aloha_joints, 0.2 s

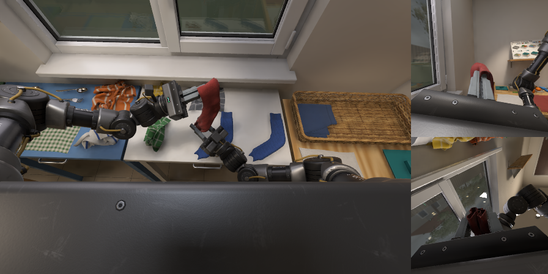R joints 28 21 -99 89 54 12 36, 448 36 969, 64 72 27, -75 66 0, 32. L joints 64 36 -117 108 46 21 -133, 459 7 1146, 17 -93 34, -93 -26 -25, 4. Torso joints 864. Base. Head 0 64. Camera 112 0 1538, 43 0 -90, 0 -100 0
[1.114, 0.623, -2.034, 1.883, 0.808, 0.367, -2.326, 0.03, 0.482, 0.362, -1.727, 1.549, 0.945, 0.216, 0.628, 0.29, 0.864, 0.000, 0.000, 0.000, 0.001, 1.121]

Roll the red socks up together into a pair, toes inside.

[1.115, 0.623, -2.034, 1.882, 0.808, 0.367, -2.326, 0.04, 0.482, 0.362, -1.726, 1.548, 0.945, 0.216, 0.628, 0.26, 0.864, 0.000, 0.000, 0.000, 0.001, 1.121]
